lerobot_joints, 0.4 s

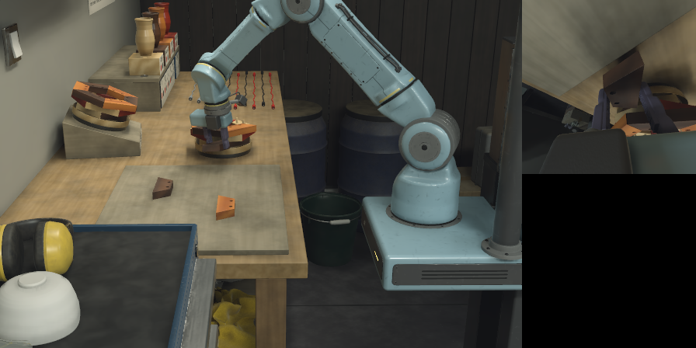R joints 23 39 -7 94 -23 58 -104, 521 -277 66, -13 -13 -98, 90 -43 -6, 37. Torso joints 498. Camera 429 1436 603, 0 -94 -34, -100 0 0
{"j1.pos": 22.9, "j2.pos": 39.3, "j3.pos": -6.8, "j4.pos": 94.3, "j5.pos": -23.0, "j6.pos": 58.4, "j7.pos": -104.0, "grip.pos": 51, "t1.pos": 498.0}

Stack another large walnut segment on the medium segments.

{"j1.pos": 24.0, "j2.pos": 36.2, "j3.pos": -7.2, "j4.pos": 88.5, "j5.pos": -26.0, "j6.pos": 68.9, "j7.pos": -108.6, "grip.pos": 1, "t1.pos": 498.1}
